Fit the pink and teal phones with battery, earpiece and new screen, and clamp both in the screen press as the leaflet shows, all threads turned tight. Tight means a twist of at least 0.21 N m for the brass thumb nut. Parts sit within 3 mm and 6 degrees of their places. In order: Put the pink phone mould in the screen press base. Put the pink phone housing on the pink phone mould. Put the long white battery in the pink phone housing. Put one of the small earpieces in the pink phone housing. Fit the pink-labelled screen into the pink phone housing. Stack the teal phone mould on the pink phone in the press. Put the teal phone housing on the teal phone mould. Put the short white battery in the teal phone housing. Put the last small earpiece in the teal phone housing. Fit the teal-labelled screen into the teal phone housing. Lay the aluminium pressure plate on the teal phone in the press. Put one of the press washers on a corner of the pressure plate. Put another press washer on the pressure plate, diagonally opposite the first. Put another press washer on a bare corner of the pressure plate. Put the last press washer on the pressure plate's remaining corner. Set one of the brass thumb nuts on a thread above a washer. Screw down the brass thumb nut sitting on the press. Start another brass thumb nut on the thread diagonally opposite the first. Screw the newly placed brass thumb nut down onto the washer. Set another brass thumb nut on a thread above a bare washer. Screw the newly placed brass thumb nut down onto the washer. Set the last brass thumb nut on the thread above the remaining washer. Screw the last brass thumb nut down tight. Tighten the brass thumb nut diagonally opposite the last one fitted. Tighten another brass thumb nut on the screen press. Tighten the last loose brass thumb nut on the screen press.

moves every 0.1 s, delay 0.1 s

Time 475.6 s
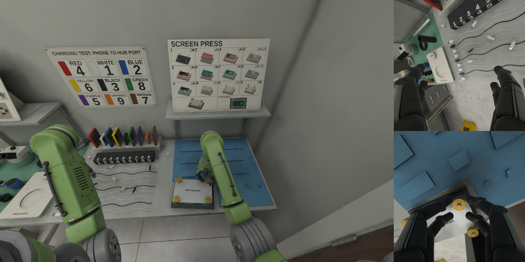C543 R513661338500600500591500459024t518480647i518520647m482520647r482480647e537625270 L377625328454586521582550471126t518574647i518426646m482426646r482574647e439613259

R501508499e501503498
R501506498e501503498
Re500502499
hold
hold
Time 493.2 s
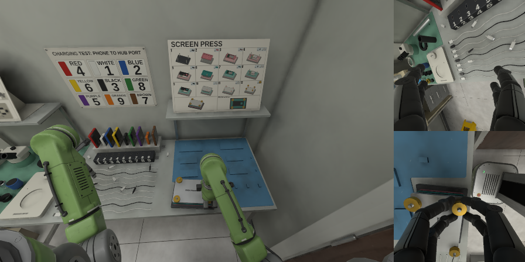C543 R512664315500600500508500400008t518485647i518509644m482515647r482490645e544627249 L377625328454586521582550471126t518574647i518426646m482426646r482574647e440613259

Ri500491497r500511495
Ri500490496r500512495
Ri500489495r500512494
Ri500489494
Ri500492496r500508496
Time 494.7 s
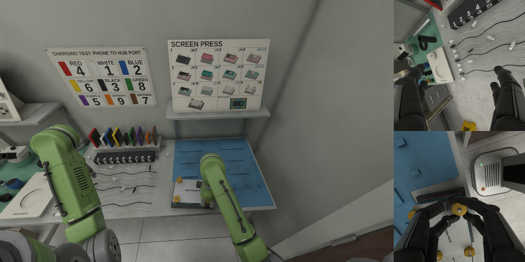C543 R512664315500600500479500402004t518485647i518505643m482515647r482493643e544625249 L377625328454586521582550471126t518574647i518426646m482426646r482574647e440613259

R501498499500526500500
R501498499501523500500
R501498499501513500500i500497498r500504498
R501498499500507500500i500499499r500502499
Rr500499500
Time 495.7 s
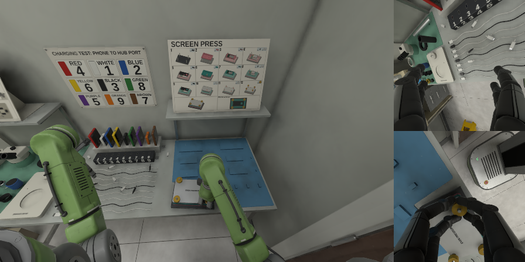C543 R512664315501600500453500412001t518485647i518502642m482515647r482497643e544623248 L377625328454586521582550471126t518574647i518426646m482426646r482574647e440612259

R501497499501499501500
R501498499501498501500
R501498499501498501500
R501498499500499501500
hold
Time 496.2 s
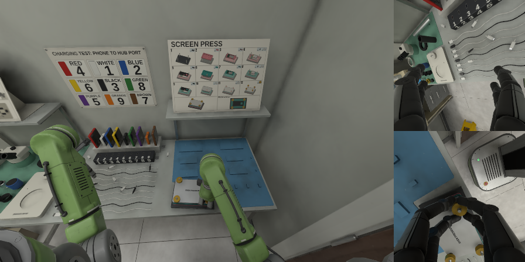C543 R512664315501600500459500409001t518485647i518503642m482515647r482496643e544623249 L377625328454586521582550471126t518574647i518426646m482426646r482574647e440613259

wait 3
R501497499
hold
hold
Rt500493500i500507501m500507500r500493501
Ri500506500r500494500
Ri500506499r500494499
hold
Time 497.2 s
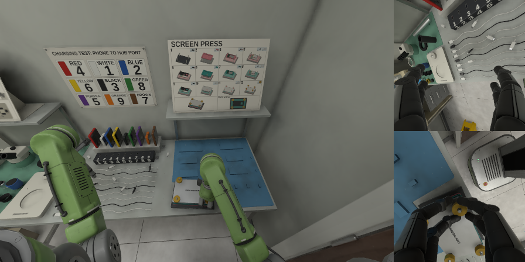C543 R512664315501600500458500409011t518479647i518506642m482520647r482491643e544623248 L377625328454586521581550471126t518574647i518426646m482426646r482574647e440612259

Ri500507500r500493500
R499499498500501500500i500510503r500491502
Ri500512504r500489503
Rr500494503
Ri500505503
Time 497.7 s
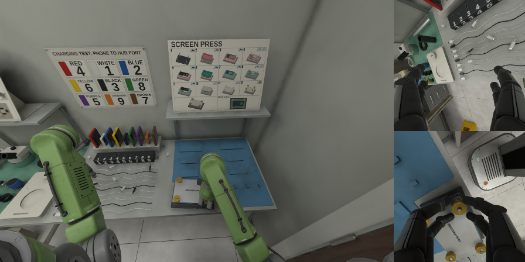C543 R512663315500600500457500410023t518478647i518518645m482521647r482479645e544623249 L377625328454586521582550471126t518574647i518426646m482426646r482574647e440613259

Ri500503502
hold
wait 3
R500500499
R500501499
hold
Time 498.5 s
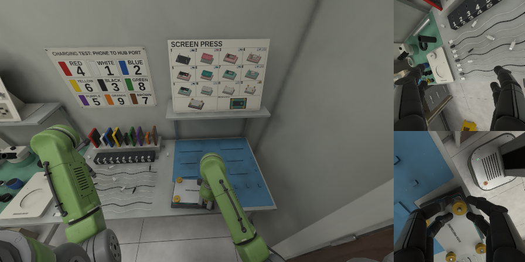C543 R512664315500600500457500410026t518478647i518521646m482521647r482479646e544623249 L377625328454586521582550471126t518574647i518426646m482426646r482574647e440613259

hold
hold
R501495499t500499500i500502500m500502500r500498500
R501489499
R501480498t500499500i500502500
R501471496
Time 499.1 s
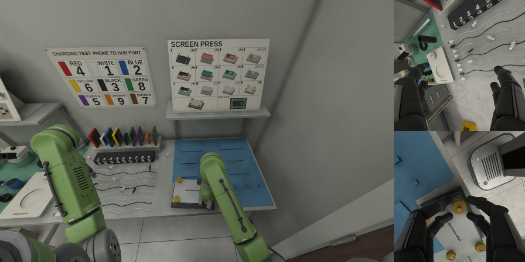C543 R512661315500600500457500410028t518478647i518522647m482523647r482478646e544620249 L377625328454586521581550471126t518574647i518426646m482426646r482574647e440613259

R501468493e499486501
R501480494
hold
R500499499500500500500
hold
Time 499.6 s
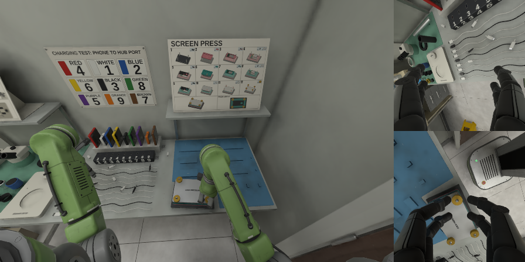C543 R512651314500600500457500410029t518477647i518523647m482523647r482477646e544616249 L377625328454586521581550471126t518574647i518426646m482426646r482574647e439612259

hold
R505491494505500500500
R509482489510500500500
R512475485514500501500
R514471483516500501500
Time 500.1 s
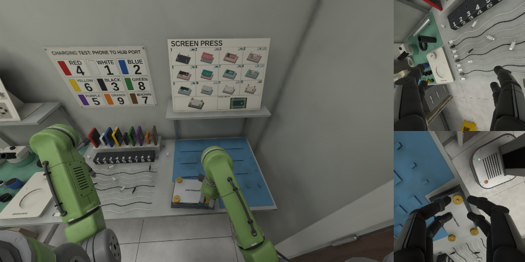C543 R514646311500599510457509410029t518477647i518523647m482523647r482477646e547618241 L377625328454586521582550471126t518574647i518426646m482426646r482574647e440612259

R515470483517500501500
R515472485516500501500
R512478488513500500500
R508484491509500500500
R504492495
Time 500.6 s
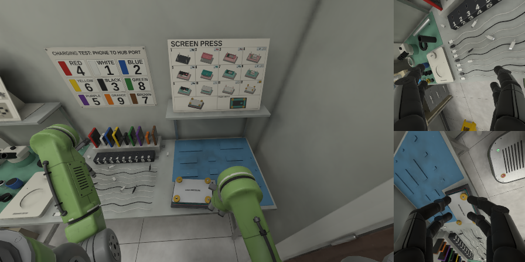C543 R520632305498593537457533416029t518477647i518523647m482523647r482477646e553624231 L377625328454586521582550471126t518574647i518426646m482426646r482574647e439612260

hold
R501500499500500499500
hold
hold
hold
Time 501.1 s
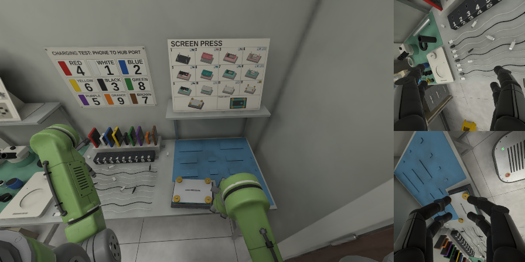C543 R521630304498592539457535417029t518477647i518523647m482523647r482477646e554624231 L377625328454586521581550471126t518574647i518426646m482426646r482574647e439612259

hold
hold
hold
hold
hold
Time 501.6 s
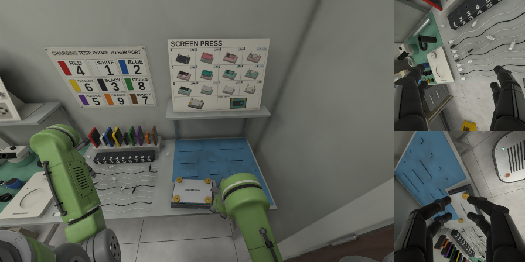C543 R521631304498592539457535417029t518477647i518523647m482523647r482477646e554624231 L377625328454586521581550471126t518574647i518426646m482426646r482574647e439612259

hold
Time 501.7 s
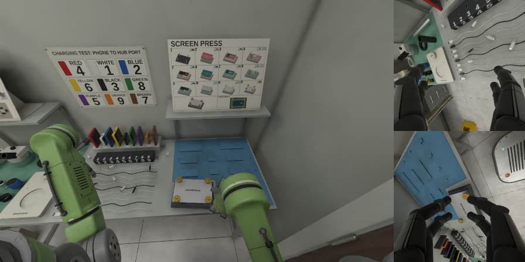C543 R521631304498592539457535417029t518477647i518523647m482523647r482477646e554624231 L377625328454586521581550471126t518574647i518426646m482426646r482574647e439612259

hold
hold
hold
hold
hold
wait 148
done
